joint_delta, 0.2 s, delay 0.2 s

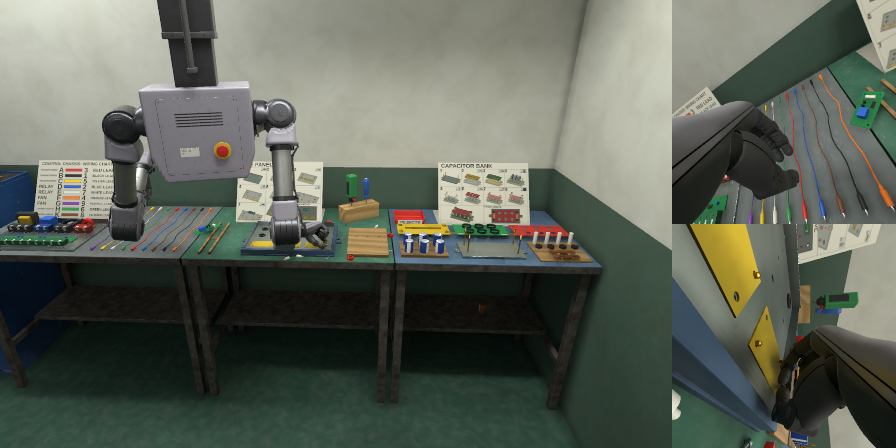R joints -27 -2 89 -76 -59 51, 256 -403 813, -23 -72 -65, 90 -41 13, 0, tips 16 33 109, 21 51 110, 5 44 68, -11 41 60, -27 39 54. L joints 3 12 125 10 -90 6, 460 309 1008, 0 0 -100, -100 0 0, 19, tips 15 -30 124, 22 -63 125, 5 -64 125, -12 -63 122, -32 -65 109. Torso joints 552. Base. Camera -1302 -136 1599, 90 -18 -40, -20 -98 -1

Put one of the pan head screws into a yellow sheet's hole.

R500497498497500502503t500497500i500507500m500499503r500499503l500499503 L500500500500500500499t500500500i500500500m500500500r500501500l500501500 B500500500
